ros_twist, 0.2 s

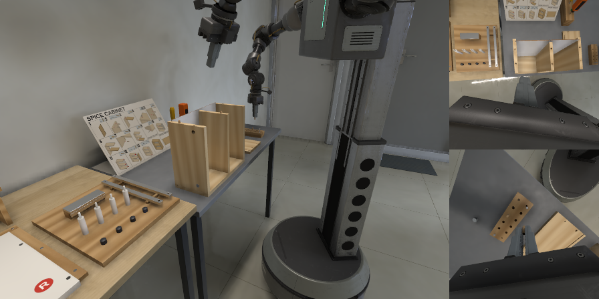R 290 -410 884, 1 0 -100, -35 94 0, 6. L 516 217 1229, 31 -30 -90, -71 -70 0, 0. Base. Camera 484 992 1279, 0 -92 -40, -100 1 -3

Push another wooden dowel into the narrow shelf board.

right_twist: {linear: {x: 0.064, y: 0.105, z: 0.199}, angular: {x: 0.01, y: 0.00, z: 0.23}}
right_gripper: {position: 0.000}
left_twist: {linear: {x: 0.000, y: 0.000, z: 0.000}, angular: {x: 0.00, y: 0.00, z: 0.00}}
left_gripper: {position: 0.000}
cmd_vel: {linear: {x: 0.000, y: 0.000}, angular: {z: 0.00}}
